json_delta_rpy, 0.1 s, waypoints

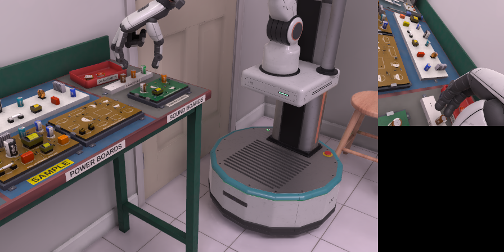R 746 -94 911, 3 -1 -100, 73 -68 2, 73, tips 22 19 177, 33 113 178, 9 112 178, -14 57 94, -30 55 85. Camera 1552 881 1377, -64 -60 -48, -69 72 1

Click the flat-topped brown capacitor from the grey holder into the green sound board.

{"arm": {"position": {"x": 6.8, "y": -10.4, "z": -2.0}, "rotation": {"roll": -0.5, "pitch": 0.2, "yaw": -12.0}, "grip": 0.40, "thumb": {"thumb_x": 0.0, "thumb_y": 9.0, "thumb_z": 0.0}, "index": {"index_x": 0.0, "index_y": -12.0, "index_z": 0.0}, "middle": {"middle_x": 0.0, "middle_y": -12.0, "middle_z": 0.0}, "ring": {"ring_x": -0.1, "ring_y": 0.5, "ring_z": -0.1}, "little": {"little_x": -0.5, "little_y": 0.4, "little_z": -0.8}}}
